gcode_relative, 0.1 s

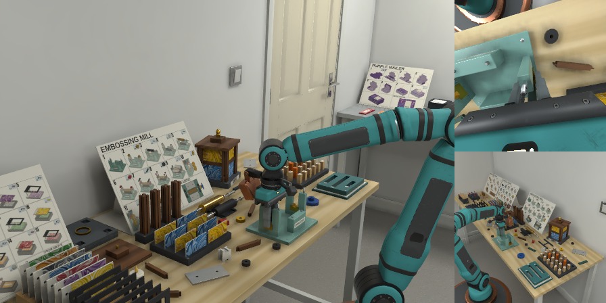R 401 125 51, 0 0 -100, 21 98 0, 21. Base. Camera -57 1508 756, 38 -87 -31, -91 -41 2

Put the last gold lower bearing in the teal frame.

G91 G1 X-0.3 Y0.2 Z-0.5 A0.0 B0.2 C0.0 S35.6
